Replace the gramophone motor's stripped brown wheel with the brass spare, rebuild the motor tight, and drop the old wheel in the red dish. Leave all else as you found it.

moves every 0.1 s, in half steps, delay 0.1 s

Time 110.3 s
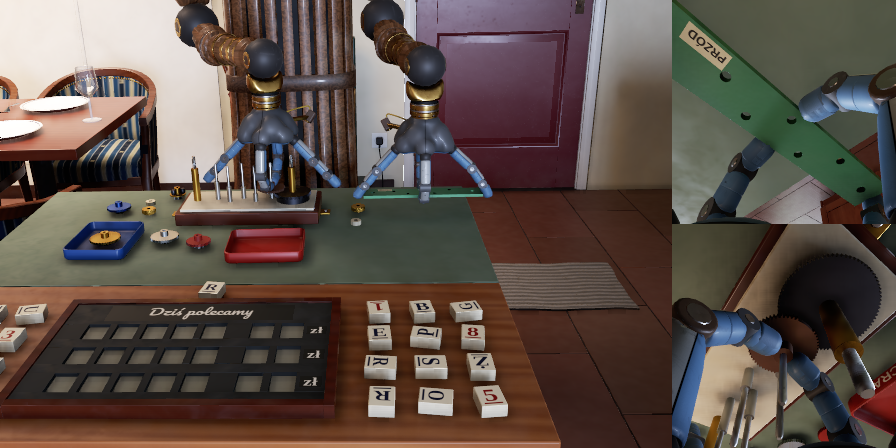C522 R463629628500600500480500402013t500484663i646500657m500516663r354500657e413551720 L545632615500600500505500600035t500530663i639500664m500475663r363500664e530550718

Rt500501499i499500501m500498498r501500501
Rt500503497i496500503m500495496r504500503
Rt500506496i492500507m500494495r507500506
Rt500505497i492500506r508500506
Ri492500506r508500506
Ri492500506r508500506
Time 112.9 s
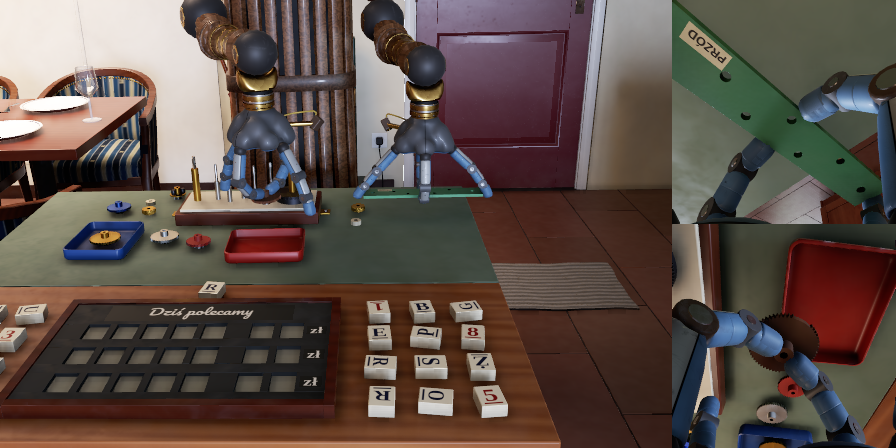C522 R464621586500600502434501424011t500485662i617500677m500515662r384500677e425540682 L545632615500600500505500600035t500530663i639500664m500475663r363500664e530551718

R500538448497520499500
R499520471497512499500
hold
hold
hold
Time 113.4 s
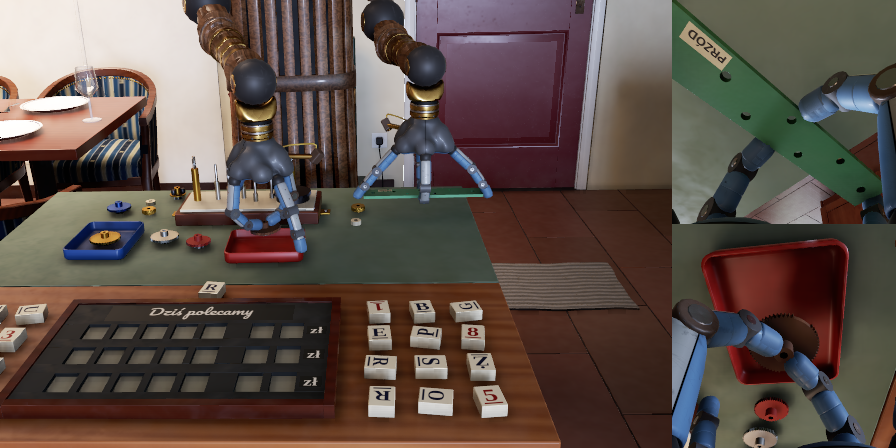C522 R464630574500600501423501437011t500485662i617500677m500515662r384500677e429532668 L545633615500600500505500600035t500530663i639500664m500475663r363500664e530551718

R499498503498500501500
hold
R499508503
R499528504
R500538506
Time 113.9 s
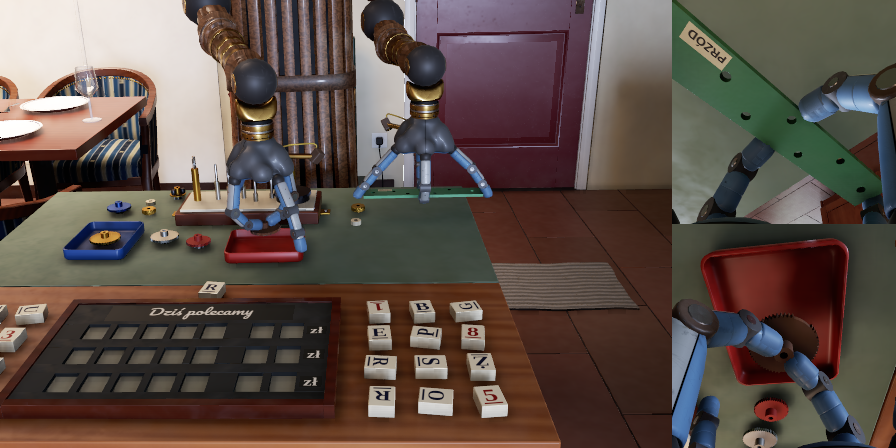C522 R464631574500600500423500437011t500485662i617500677m500515662r384500677e429532669 L545632615500600500505500600035t500530663i639500664m500475663r363500664e530551718

R501534504
R501522502
R499508503
hold
hold
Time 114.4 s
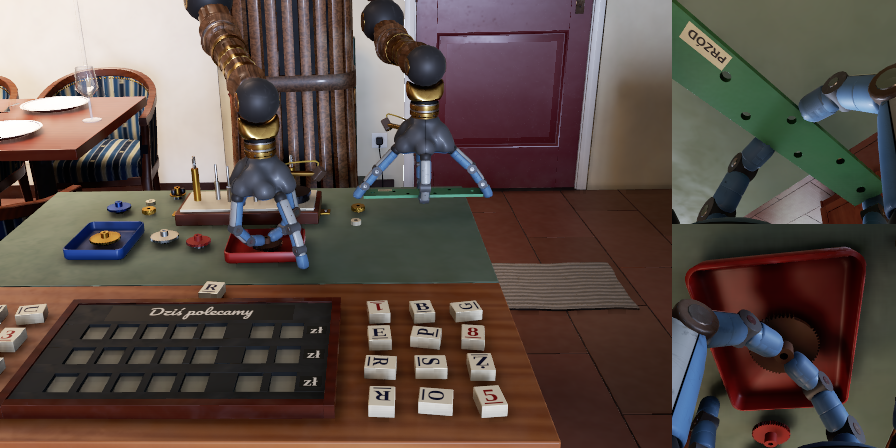C522 R464639574500600500423500437010t500485662i617500677m500515661r384500677e431530665 L545632615500600500505500600035t500530663i639500664m500475663r363500664e530551718

Rt500505497i499500500m500495498r501500500
R497500503t500503498m500497498
R497500503500498500500t500501500i501500500m500499500r499500500
Rt500499500i501500500m500501500r499500500
R499498503t500498500m500502500
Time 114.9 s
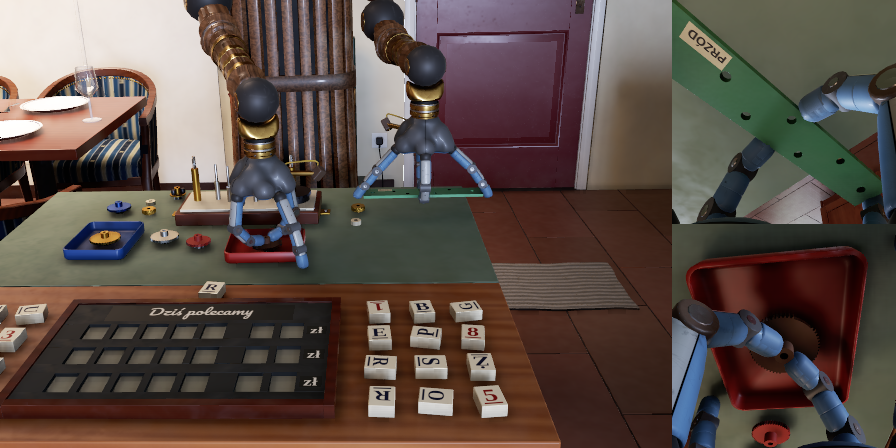C522 R464639574500600500423500436011t500485662i617500677m500515662r384500677e430530666 L545632615500600500505500600035t500530663i639500664m500475663r363500664e530551718

Rt500497500
Rt500497500m500503499
Rt500497500
Rt500497500m500502500
R499490503500502500500
R499474503t500499500
R487462504500498500500t500500501i513500493m500501501r487500493
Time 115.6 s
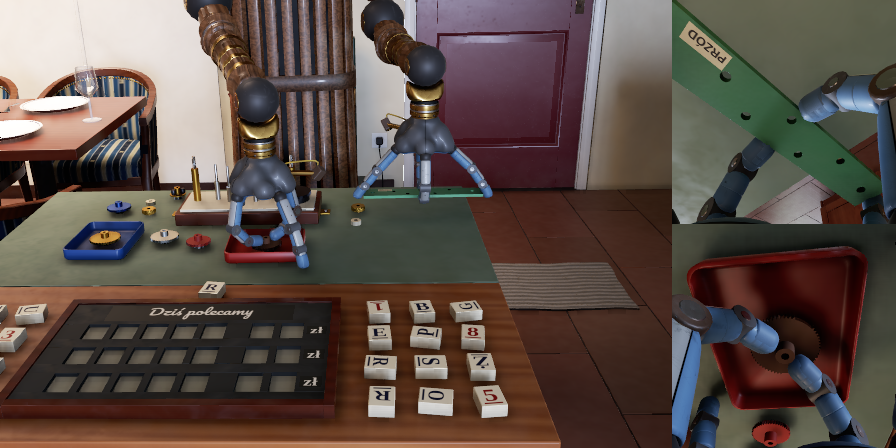C522 R464638574500600500423500436020t500480662i617500677m500519661r383500677e430530666 L545632615500600500505500600035t500530663i639500664m500475663r363500664e530551718

R466456507500492500500i517500490r481500489
R442462510500488500500i517500490r477500486
R418480514500486500500i514500490m500501501r482500488
R402496517500484500500i512500490r489500491
R392500516500482500500i509500492m500501501r494500495
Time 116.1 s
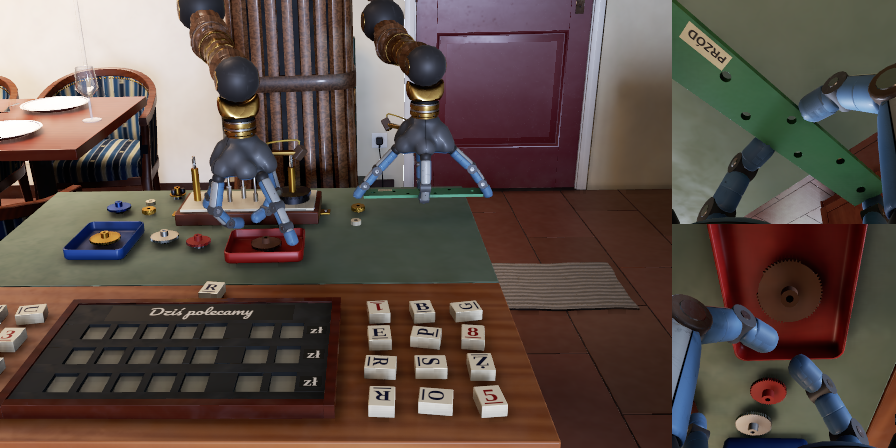C522 R453629576500600500428500431020t500480663i636500666m500520662r360500663e424536674 L545632615500600500505500600035t500530663i639500664m500475663r363500664e530551718

R388500517500482500500i507500494r496500496
R390500517500482500500
R390500518501482502500
R390500518501482502500r496500496
R390500518501482502500
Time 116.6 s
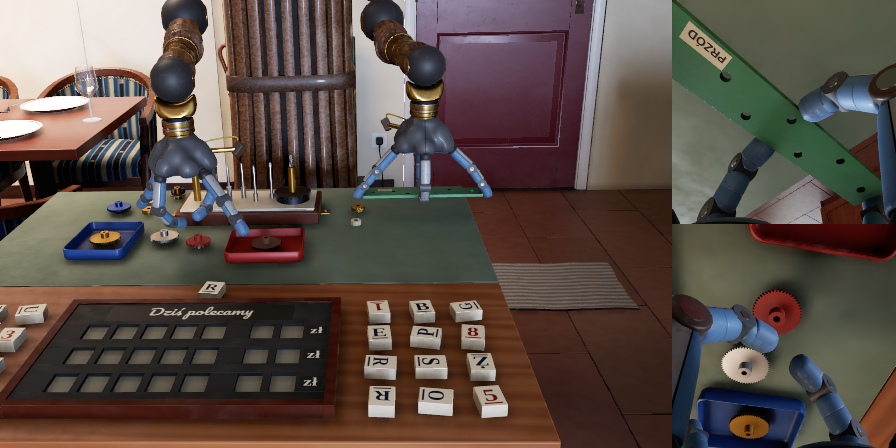C522 R423630580501600500441500419021t500480663i646500658m500520663r357500660e413542683 L545632615500600500505500600035t500530663i639500664m500475663r363500664e530551718

R390500518501482502500
R390500517501482502500
R392500516500482500500
R401500517500484500500
R421500515501486502500
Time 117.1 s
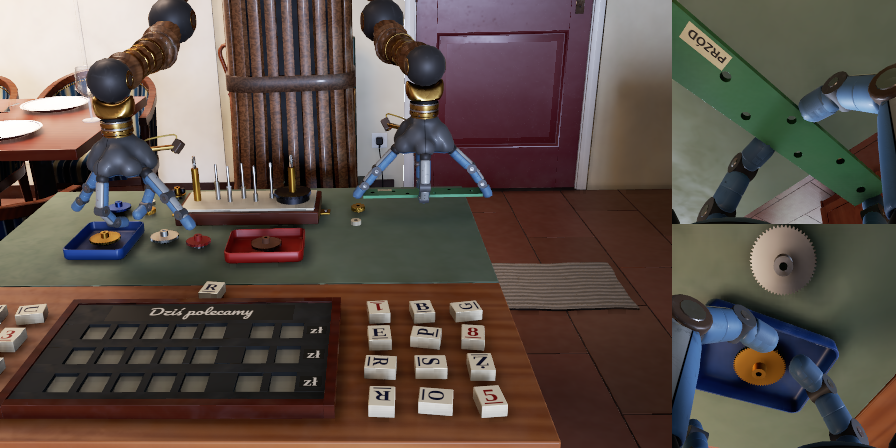C522 R393630584501600500457500410021t500480663i646500658m500520663r357500660e405544687 L545632615500600500505500600035t500530663i639500664m500475663r363500664e530551718

R447500511501492502500
R477498505
hold
hold
hold
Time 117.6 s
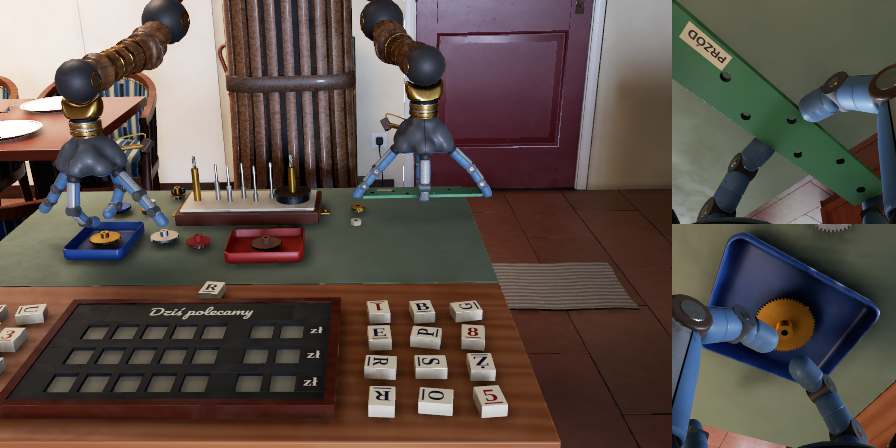C522 R381630586501600500463500407021t500480663i646500658m500520663r357500660e401544688 L545632615500600500505500600035t500530663i639500664m500475663r363500664e530551718

hold
R501520502
R500540500
R500540500
R500530500
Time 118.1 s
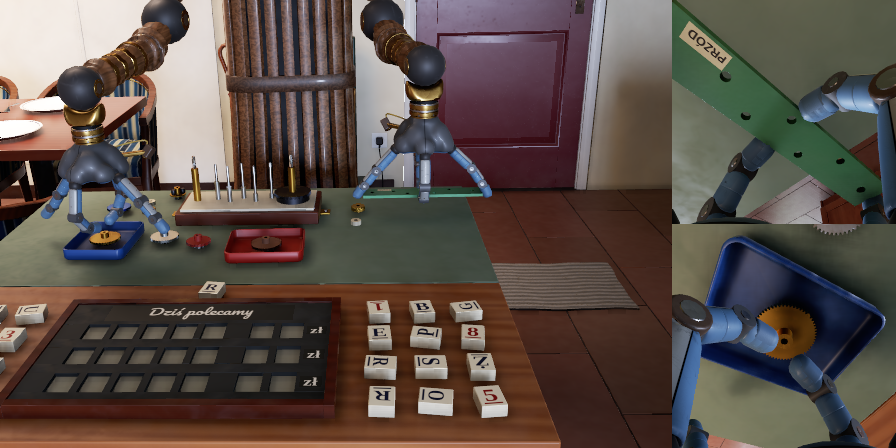C522 R381635586500600501463501407021t500480663i646500658m500520663r357500660e401543686 L545632615500600500505500600035t500530663i639500664m500475663r363500664e530551718

R501516502
hold
Rt500499501m500501501
hold
Rt500502501m500498501r497500497
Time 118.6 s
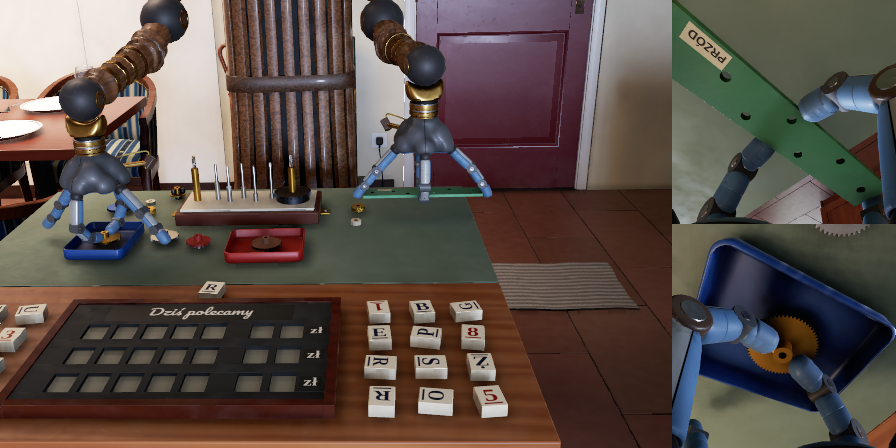C522 R381639586500600500463500407020t500480662i646500658m500520662r357500660e401543685 L545632615500600500505500600035t500530663i639500664m500475663r363500664e530551718

Rt500504501m500496501
hold
Rm500495500
Rt500499500m500495500
Rt500501499m500499499
Rt500503498i497500503m500497497r498500498
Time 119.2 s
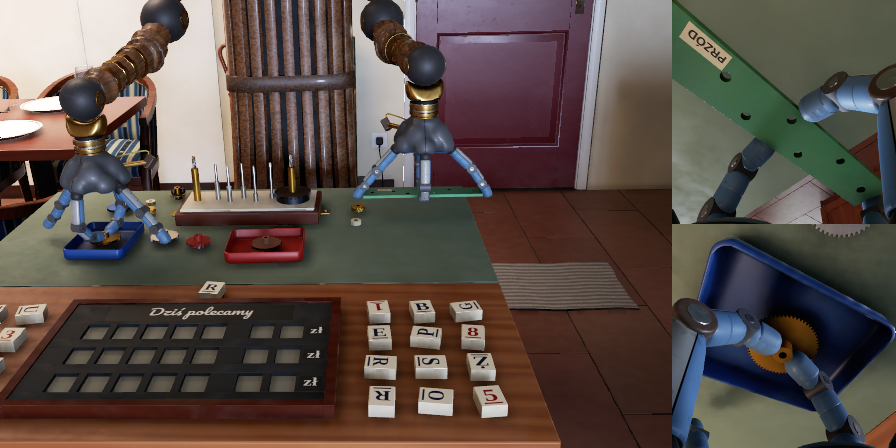C522 R381639586500600500463500407012t500483663i646500658m500515663r358500661e401543685 L545632615500600500505500600035t500530663i639500664m500475663r363500664e530551718

Rt500506496i492500506m500495495r502500502
Rm500494496r506500505
Ri492500506r508500506
Rt500504498i492500506r508500506
Ri492500505r507500505
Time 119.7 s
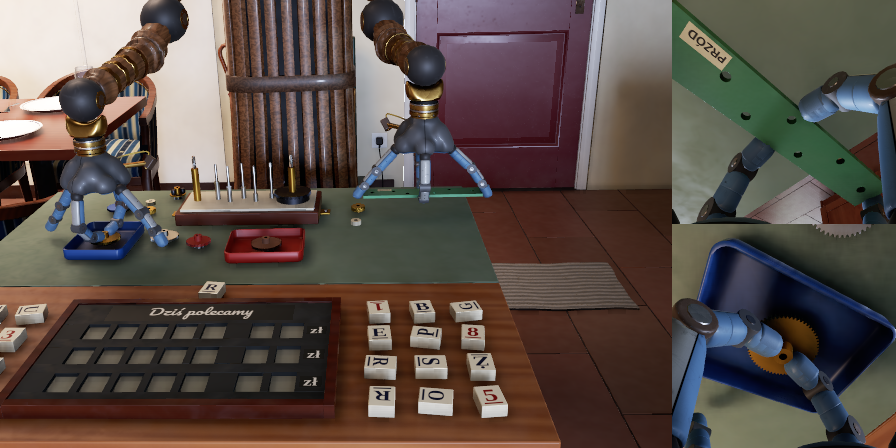C522 R381639586500600500463500407011t500484662i637500664m500515662r365500667e401543685 L545632615500600500505500600035t500530663i639500664m500475663r363500664e530551718

Ri492500505r506500504
R499498503i492500505
R499488503i492500505m500494496r503500502
R503474503500498500500i492500505r503500502
R515454508t500505497i491500504r503500502
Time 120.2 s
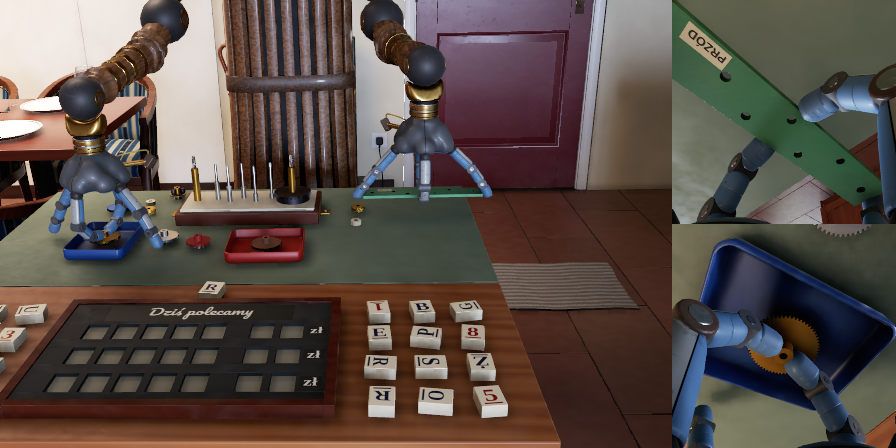C522 R381638586500600500463500407011t500485662i625500673m500515662r372500671e401543686 L545632615500600500505500600035t500530663i639500664m500475663r363500664e530551718

R531442517500496500500
R552436530500496500500i494500502m500493496r501500500
R569436537500496500500
R579440542500494500500
R581442541502494499500m499493495r503500502
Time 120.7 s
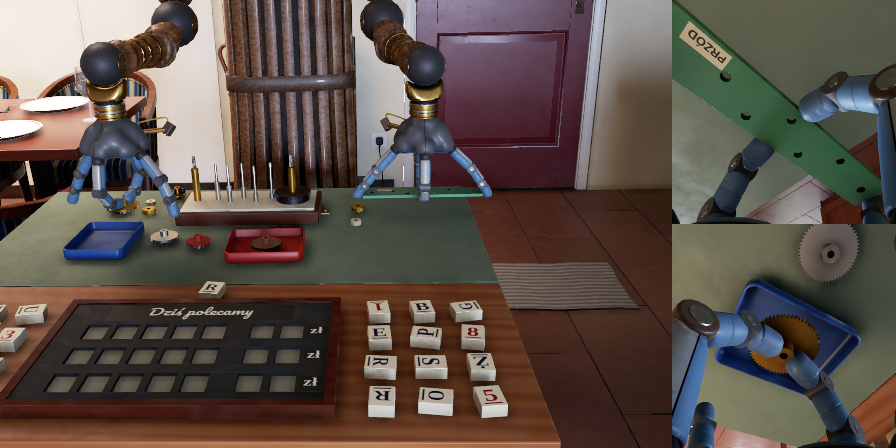C522 R394622593500600499466499406010t500485662i616500676m501515662r375500673e405547696 L545632615500600500505500600035t500530663i639500664m500475663r363500664e530551718

R581444541502494499500i500500501r505500503
R581446543
R584448545502494499500r501500500
R586454546502494499500
R589462547502494499500r501500500
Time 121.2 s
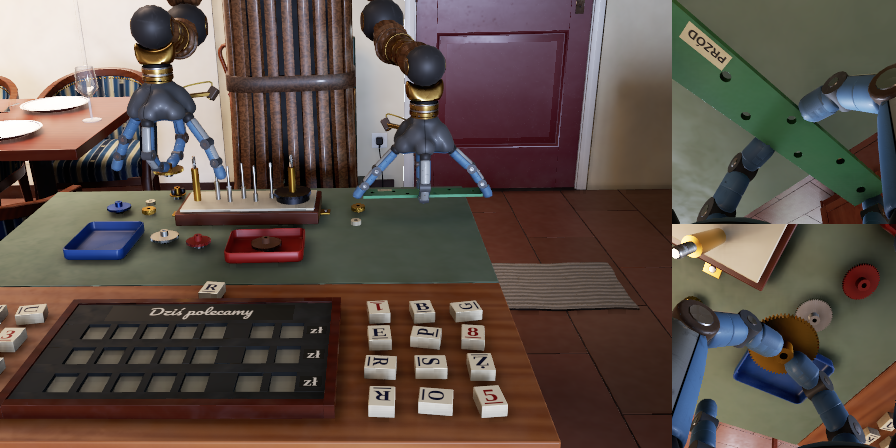C522 R416607604499600499471499404010t500485662i616500677m500515662r379500675e409549707 L545632615500600500505500600035t500530663i639500664m500475663r363500664e530551718

R591472546r503500501
R593484548501496497500
R592494550501494497500r504500502
R592498550500494500500
R592500550500494500500
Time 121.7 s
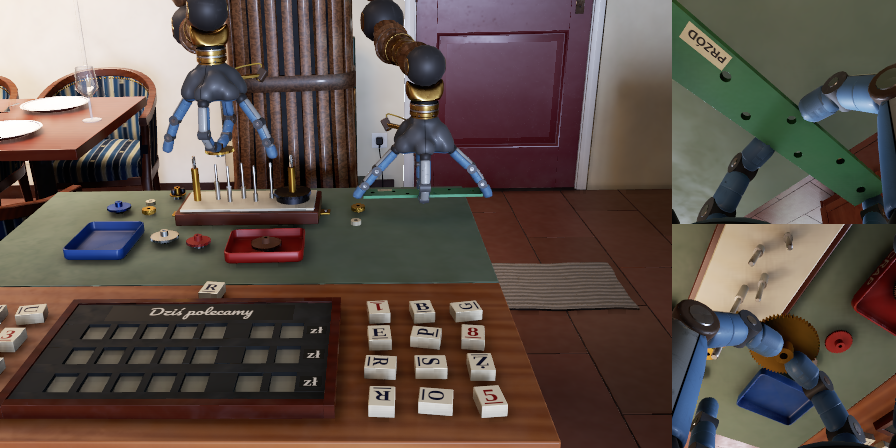C522 R441603617500600500476500403010t500485662i616500677m500515662r382500676e411551715 L545632615500600500505500600035t500530663i639500664m500475663r363500664e530551718

R586502546501494497500
R576508541501496497500
R559522534499496498500
R541532524
R519526513
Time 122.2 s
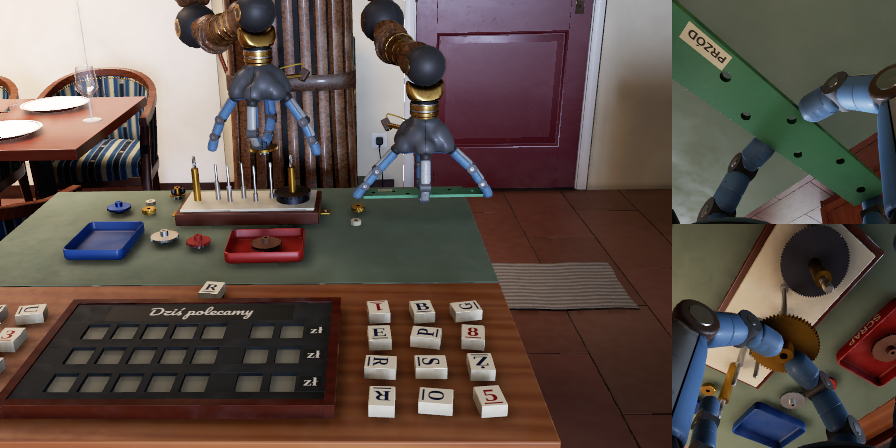C522 R461606628499600500480500402010t500485662i616500677m500515662r384500677e413551719 L545632615500600500505500600035t500530663i639500664m500475663r363500664e530551718

R504514505502498499500
hold
R498498501499500498500
hold
hold
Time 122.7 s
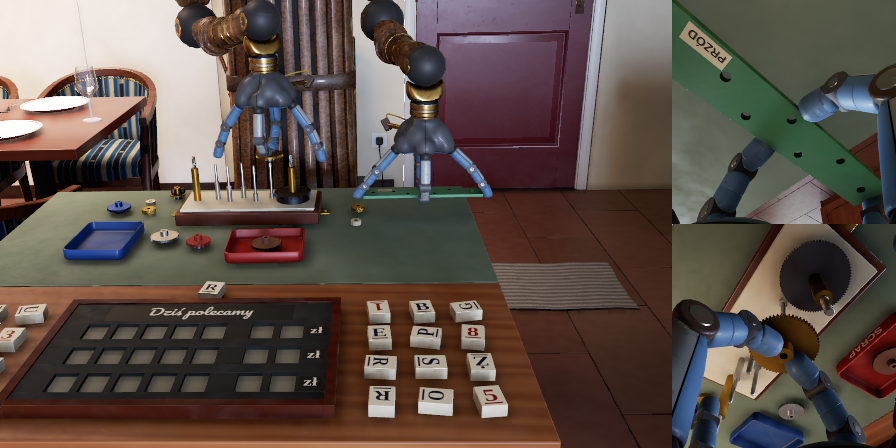C522 R463609628500600500480500402010t500485662i616500677m500515662r384500677e413551719 L545632615500600500505500600035t500530663i639500664m500475663r363500664e530551718

R499500503
R499502503
R499504503
R499506503
R499506503
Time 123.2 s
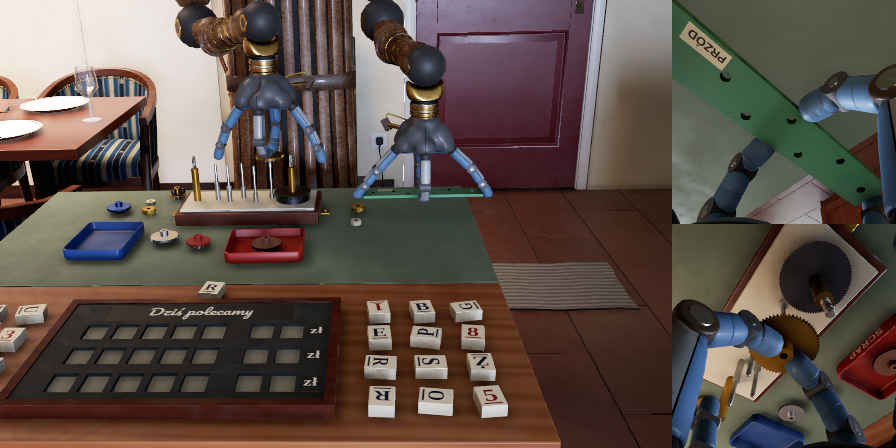C522 R463610628500600500480500402010t500485662i616500677m500515662r384500677e413551720 L545632615500600500505500600035t500530663i639500664m500475663r363500664e530551718

R499506503
hold
hold
hold
R501514502
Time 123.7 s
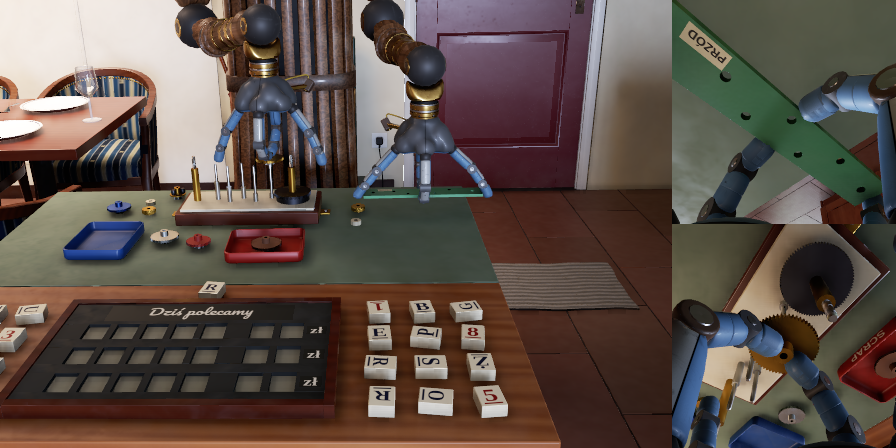C522 R463612629500600500480500402010t500485662i616500677m500515662r384500677e413551720 L545632615500600500505500600035t500530663i639500664m500475663r363500664e530551718

R501532502
R499540503
R498542501
R499542503
R499540503
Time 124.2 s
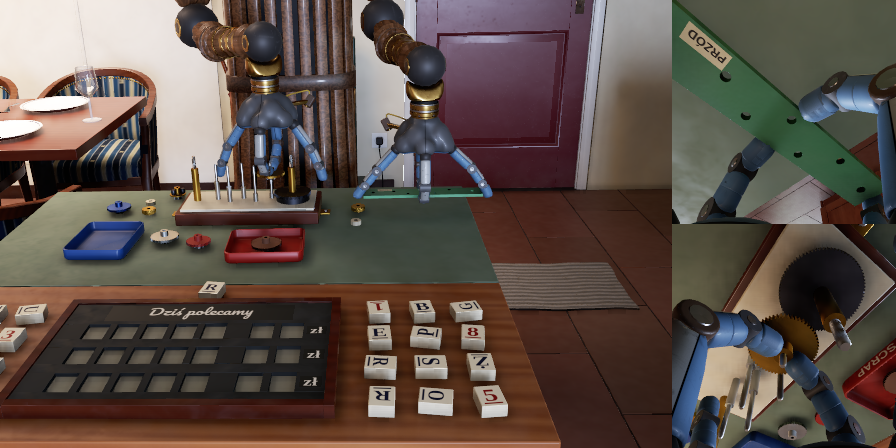C522 R463622629500600500480500402010t500485662i616500677m500515662r384500677e413551720 L545632615500600500505500600035t500530663i639500664m500475663r363500664e530551718

R499534503
R498526501
R498514501
R499504503
hold
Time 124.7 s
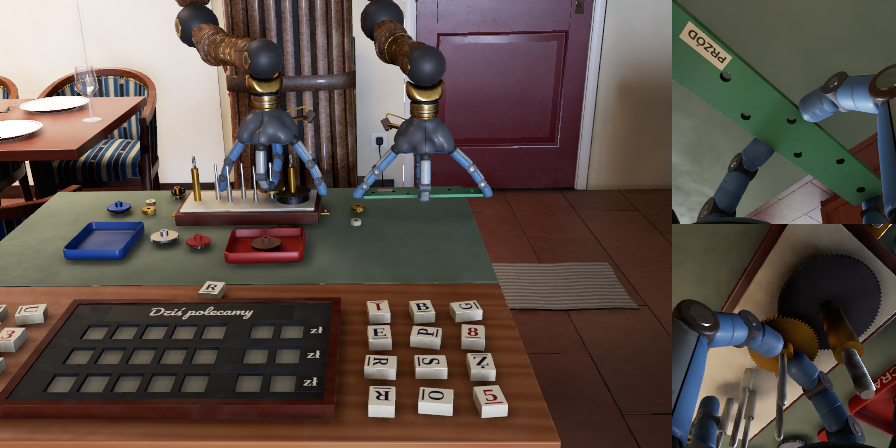C522 R463629629500600500480500402010t500485662i616500677m500515662r384500677e413551720 L545632615500600500505500600035t500530663i639500664m500475663r363500664e530551718

hold
R499500503500498500500t500503498m499495497r501500500
Rt500501499m500498499 Lm499525481
R499498503500502500500t500499500m500501500r499500500
Rt500498500m500501500r499500500
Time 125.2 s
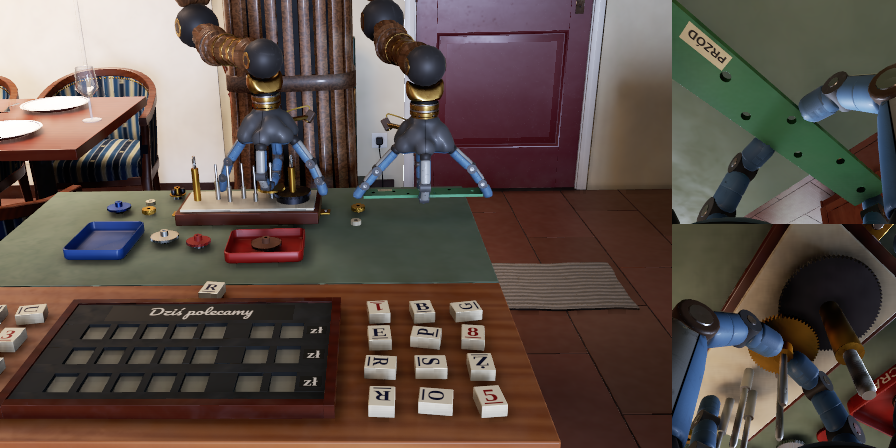C522 R463629629500600500481500402011t500485662i616500677m500515662r385500677e413551720 L545632615500600500505500600035t500530663i639500664m500475663r363500664e530551718

Rt500498500m500502500
R500496500t500498500m500502500
R500480500t500497500m500504500
R499460503i506500497r495500497
R499450503t500498500i517500491r484500491
R498448501i520500488r483500490
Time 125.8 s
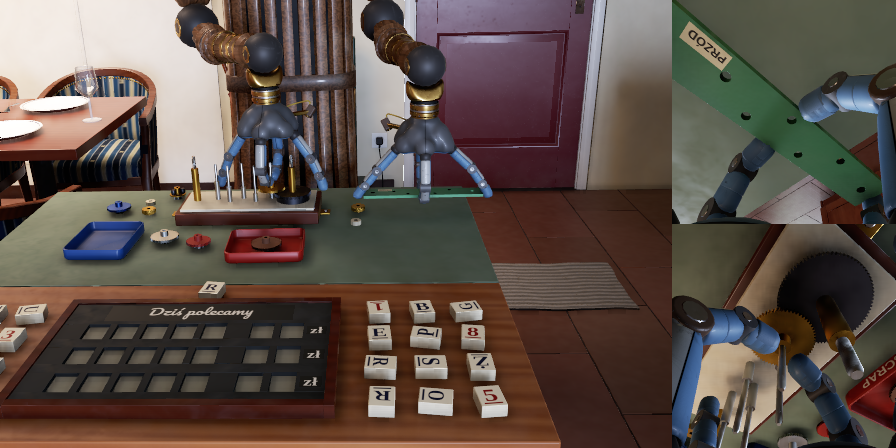C522 R463625629500600500480500402019t500481662i616500677m500519662r383500677e413551720 L545632615500600500505500600035t500530663i639500664m500475663r363500664e530551718

R498446501i520500487r482500489
R496448499i514500489r486500489
R476456485500510500500i511500492r489500491
R454468467500520500500r495500496
R437486455500524500500i504500497r497500497
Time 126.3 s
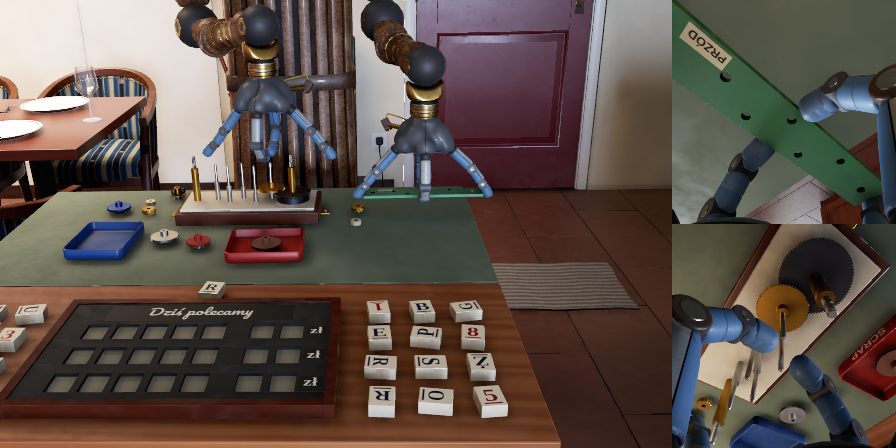C522 R461611627500600500477500403021t500480662i642500661m500520662r361500663e413551720 L545632615500600500505500600035t500530663i639500664m500475663r363500664e530551718

R429502449501526502500r495500496
R423516445501528502500r496500496
R420522442500530500500
R418528442500532500500
R418532442498532501500
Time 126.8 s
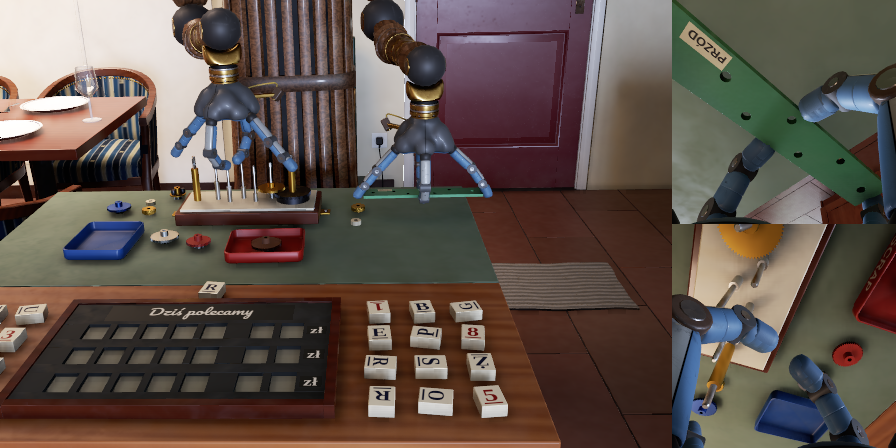C522 R442613613500600501453501412021t500480662i646500658m500520662r355500659e412550712 L545632615500600500505500600035t500530663i639500664m500475663r363500664e530551718

R421540444498530501500
R423546443498532501500
R423548445498532501500
R427548448498530501500
R440540456498524501500
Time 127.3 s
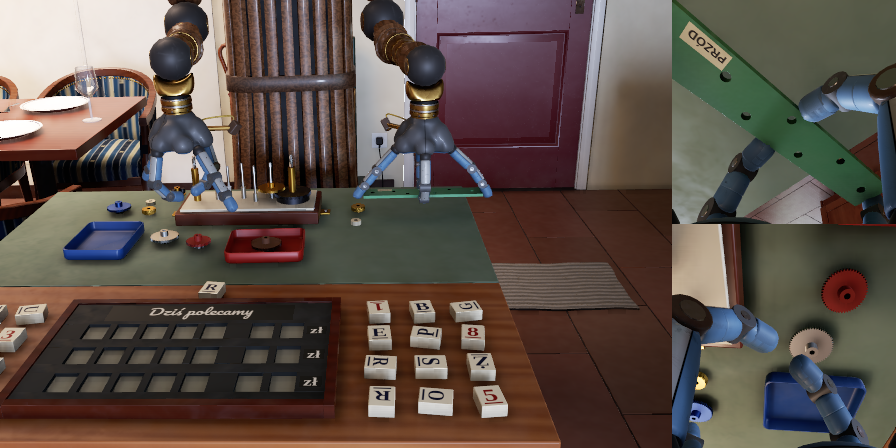C522 R421624596500600501429501430021t500480662i646500658m500520662r354500658e410548700 L545632615500600500505500600035t500530663i639500664m500475663r363500664e530551718

R457528470498518501500
R476514485496510501500
hold
hold
hold
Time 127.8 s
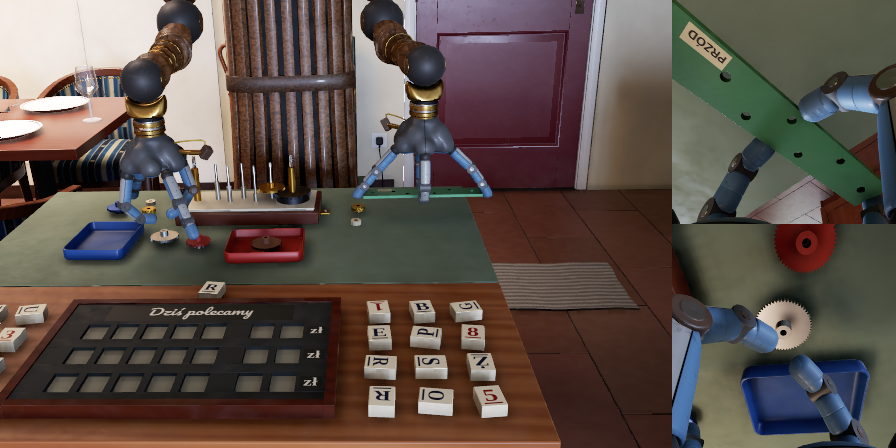C522 R410631589501600500420501441021t500480662i646500658m500520662r354500658e409546692 L545632615500600500505500600035t500530663i639500664m500475663r363500664e530551718

hold
hold
R501520502
R501540502
R501542502500500500500
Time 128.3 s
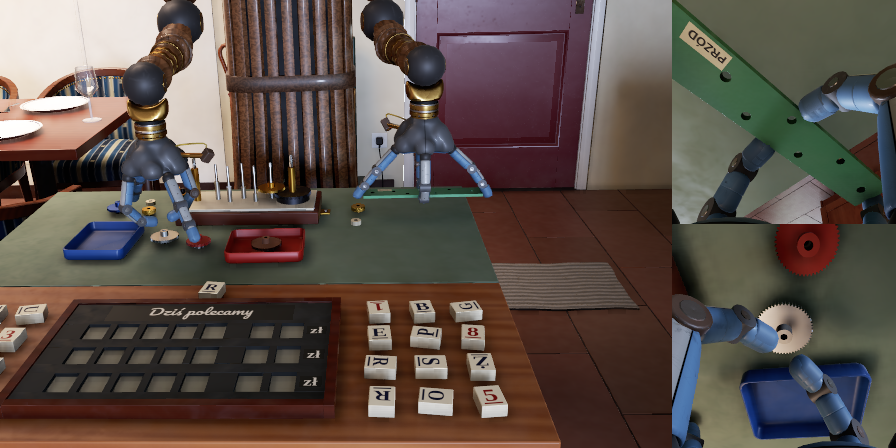C522 R411634589500600500420500440021t500480662i646500658m500520662r354500658e409546692 L545632615500600500505500600035t500530663i639500664m500475663r363500664e530551718

R500530500
R499516503
Lm501525481
Rt500499501m500501501
hold
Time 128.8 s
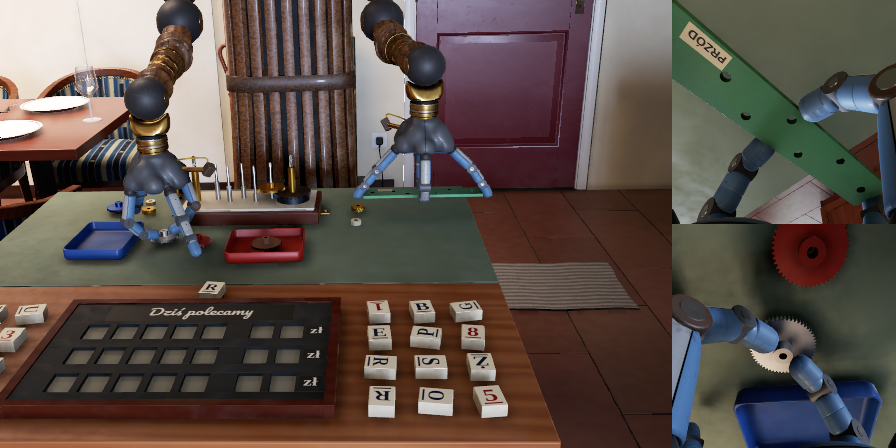C522 R411640589500600500420500440020t500480662i646500658m500520662r354500658e409545691 L545632615500600500505500600035t500530663i639500664m500475663r363500664e530551718

Rt500502501m500499501
Rt500504501m500496501
hold
Rt500505500m500495500
Rt500500501m500495500
Rt500500499m499500500
Rt500502498i499500501m500497497r502500502
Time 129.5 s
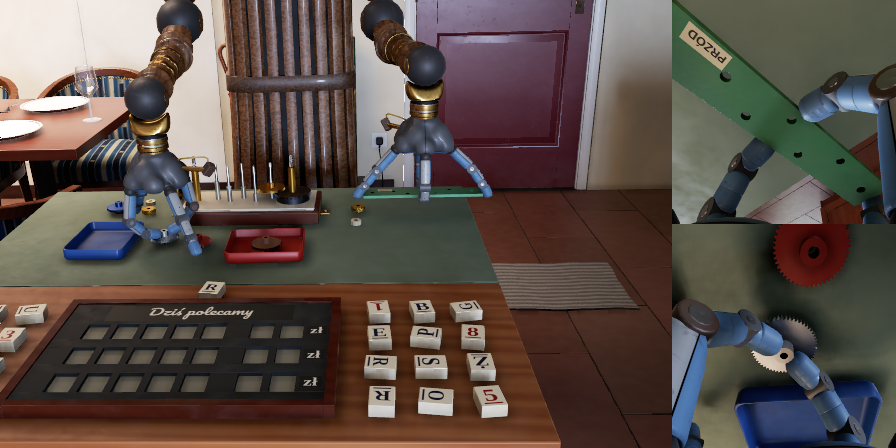C522 R411640589500600500420500440012t500484663i646500658m500515663r354500658e409545691 L545632615500600500505500600035t500530663i639500664m500475663r363500664e530551718

Rt500504497i495500504m500495496r506500505
Rt500505497i491500508m500493495r508500506
Rr508500506
Ri492500506r508500506
Ri492500506m500494496r508500505
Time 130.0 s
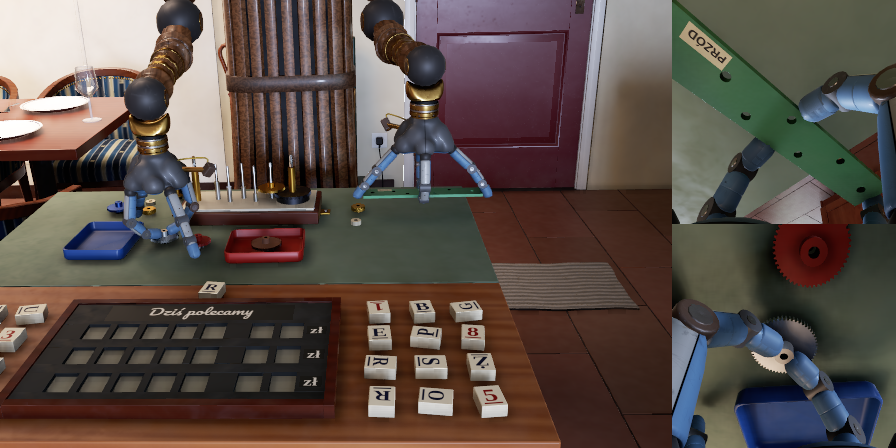C522 R411640589500600500420500440010t500485662i638500665m500515662r362500664e409545691 L545632615500600500505500600035t500530663i639500664m500475663r363500664e530551718

Ri492500506r508500505
R501498502i492500505r508500505
R501488502i495500503r508500505
R501474504
R509452510500494500500i497500502r508500504
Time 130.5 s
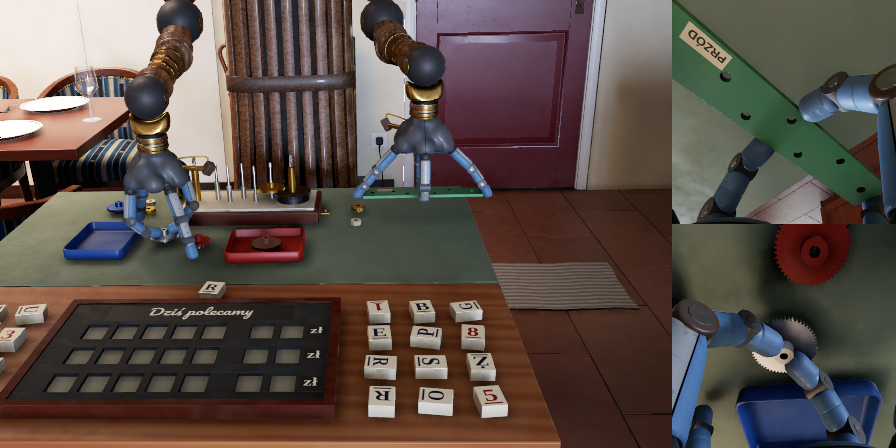C522 R411639589500600500420500440010t500485662i627500672m500515662r374500672e409545691 L545632615500600500505500600035t500530663i639500664m500475663r363500664e530551718

R523434518500488500500i496500502r507500504
R537424530500484500500r507500504
R549420541500482500500
R556420545500480500500i497500501r503500502
R560424548503480501500i496500502r502500501
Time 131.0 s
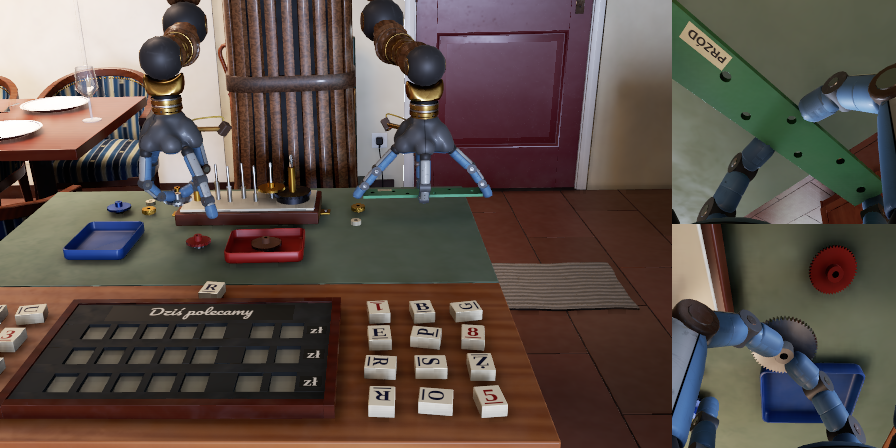C522 R420620596500600499428499430010t500485662i623500674m500515662r383500677e410548700 L545632615500600500505500600035t500530663i639500664m500475663r363500664e530551718

R563432553503480501500
R568440556502482499500i496500502
R577454562502482499500
R578470565502480499500
R575488564502482499500
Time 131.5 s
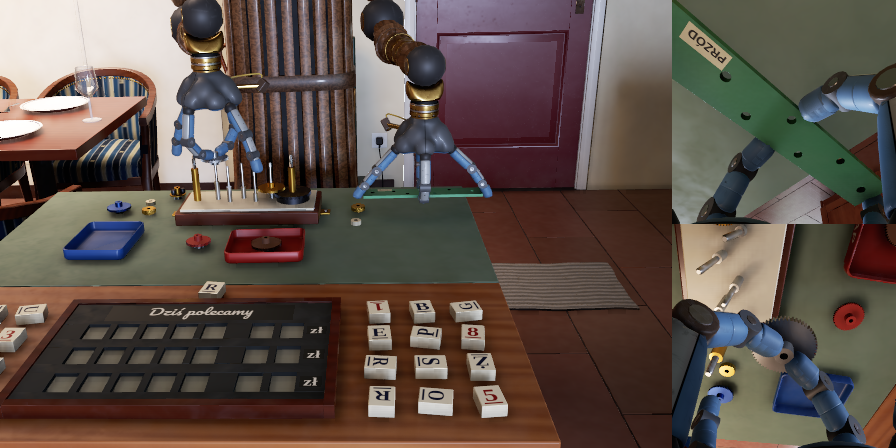C522 R439604611500600499442499419010t500485662i618500677m500515662r385500677e412550710 L545632615500600500505500600035t500530663i639500664m500475663r363500664e530551718

R569502558502484499500
R556518545502484499500
R543530535502486499500
R523524520
R507512508
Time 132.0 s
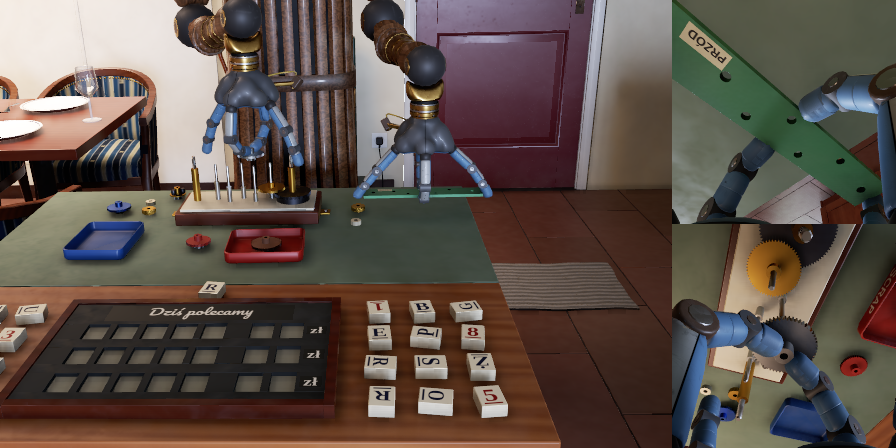C522 R454608624499600500454500411010t500485662i617500677m500515662r385500677e413551718 L545632615500600500505500600035t500530663i639500664m500475663r363500664e530551718

R499504503499500498500
hold
hold
hold
R499500503
R499502503
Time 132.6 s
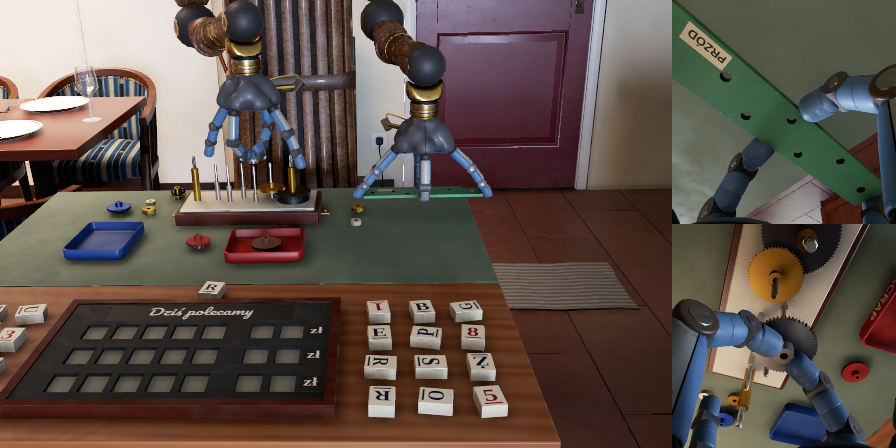C522 R454609624500600500454500411010t500485662i617500677m500515662r385500677e412551719 L545632615500600500505500600035t500530663i639500664m500475663r363500664e530551718

R499504503
R499506503
R499506503
R499506503
hold
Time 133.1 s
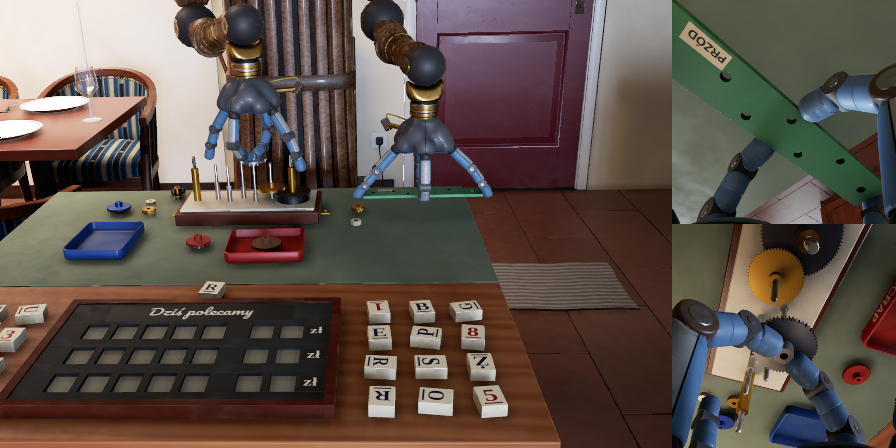C522 R454611624500600500454500411010t500485662i617500677m500515662r385500677e412551719 L545632615500600500505500600035t500530663i639500664m500475663r363500664e530551718

hold
hold
R501518502
R501540502
R499550503
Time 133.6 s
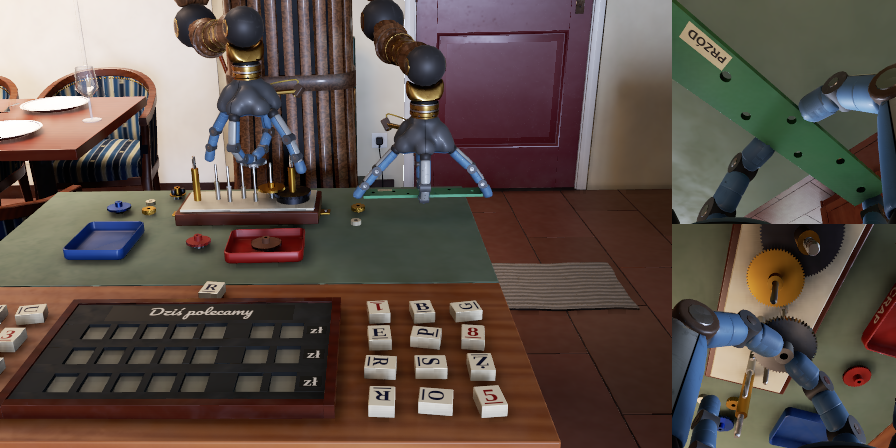C522 R455613624500600500454500411010t500485662i617500677m500515662r385500677e412551719 L545632615500600500505500600035t500530663i639500664m500475663r363500664e530551718

R499548503
R499544503
R499536503
R499520503
hold
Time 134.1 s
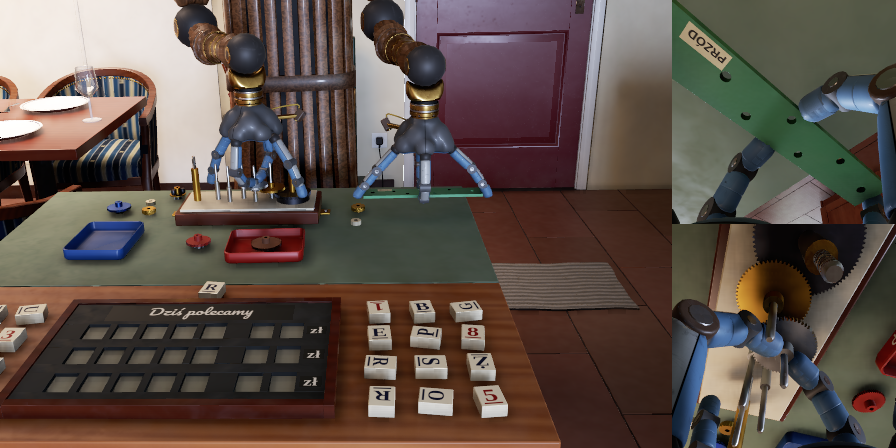C522 R454626624500600501454500411010t500485662i617500677m500515662r385500677e412551719 L545632615500600500505500600035t500530663i639500664m500475663r363500664e530551718

hold
Rt500503498i499500500m499496498
R501498502500498500500t500501499m500498499
R501498502500500500500t500499500i501500500m500501500
R498498501500504500500t500498500i501500500
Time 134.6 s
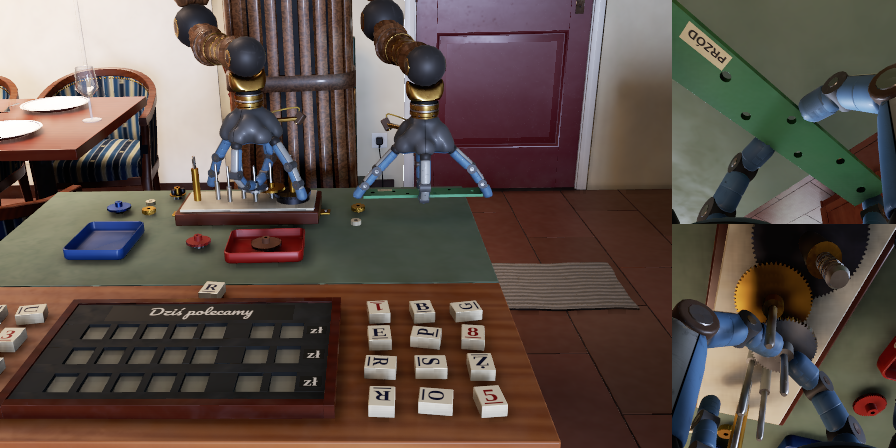C522 R455627624500600500455500411011t500485662i616500677m500515662r385500677e412551719 L545632615500600500505500600035t500530663i639500664m500475663r363500664e530551718

R499498503500502500500t500498500m500502500
R499494503t500497500m500502500
R499472503m500503500
R498448501
R500432500t500499500i514500492m500502500r485500492
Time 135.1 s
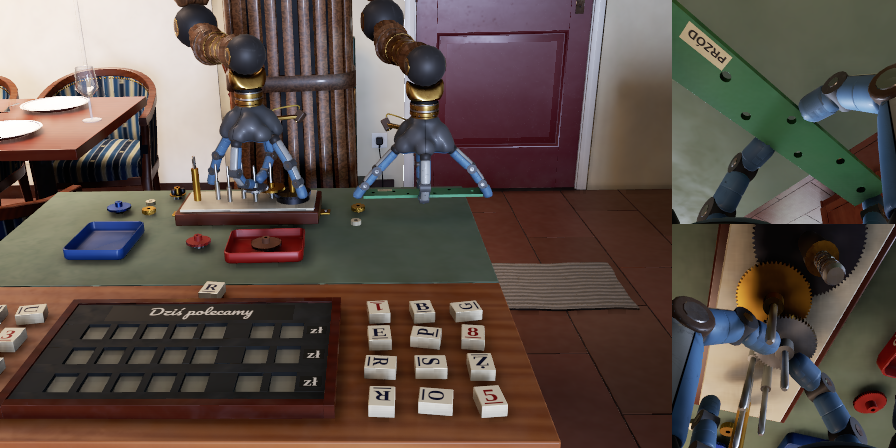C522 R454624624500600500454500411017t500481662i618500677m500518662r385500677e412551719 L545632615500600500505500600035t500530663i639500664m500475663r363500664e530551718

R494430502t500499500i521500487r483500491
R468440506500502500500i520500487m500501501r483500490
R438456509500506500500t500499501i515500489r484500489
R418474512500508500500i510500492r486500489
R406488514500508500500i507500494m500501500r489500491
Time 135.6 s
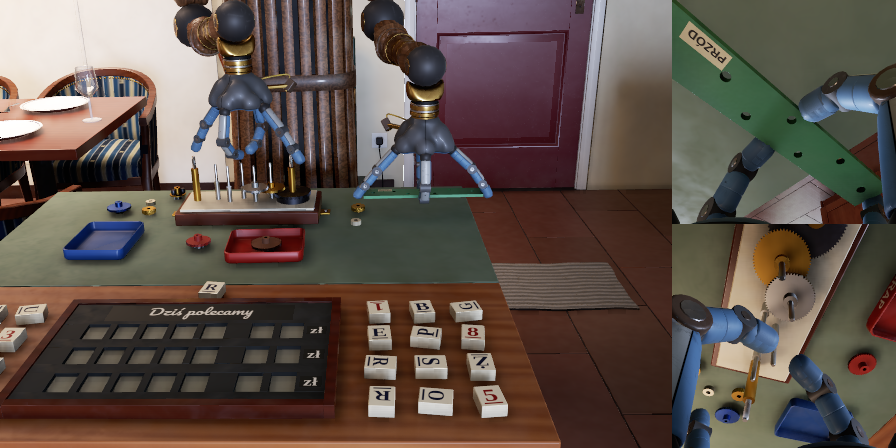C522 R448608625500600500452500412020t500480662i638500664m500520663r366500667e411551722 L545633615500600500505500600035t500530663i639500664m500475663r363500664e530551718

R395496515501508502500r494500495
R390502517503508501500i502500498r497500497
R392512516501508502500
R394522515501510502500r499500499
R395532515501510502500
